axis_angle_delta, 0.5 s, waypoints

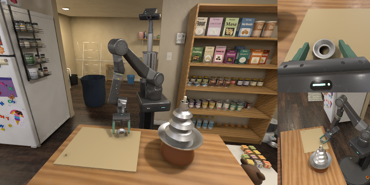R 440 -307 39, 87 -7 -50, -8 -100 0, 82. Base. Camera 1148 -330 565, -92 16 -35, 16 99 3

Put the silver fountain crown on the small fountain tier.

position: 0.0 0.0 0.1; rotation: 0.40 0.29 0.87 0.8; gripper: 4.6
base: 0.0 0.0 0.0
